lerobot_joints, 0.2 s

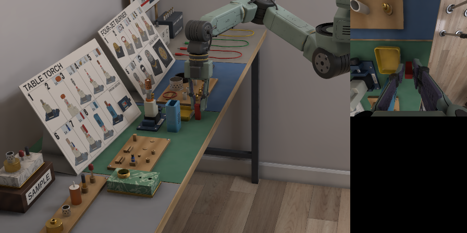R joints 37 106 -82 112 -69 82 162, 634 204 50, -1 17 -98, -100 -7 0, 22. Torso joints 599. Base. Camera 14 1856 877, 35 -82 -44, -93 -37 -6
{"j1.pos": 37.2, "j2.pos": 106.3, "j3.pos": -81.8, "j4.pos": 112.4, "j5.pos": -68.7, "j6.pos": 81.6, "j7.pos": 162.0, "grip.pos": 18, "t1.pos": 599.3, "forward.pos": 0.0, "left.pos": 0.0, "turn_left.pos": 0.0}

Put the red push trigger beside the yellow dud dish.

{"j1.pos": 37.2, "j2.pos": 106.3, "j3.pos": -81.8, "j4.pos": 112.3, "j5.pos": -68.7, "j6.pos": 81.6, "j7.pos": 162.0, "grip.pos": 27, "t1.pos": 599.3, "forward.pos": 0.0, "left.pos": 0.0, "turn_left.pos": 0.0}
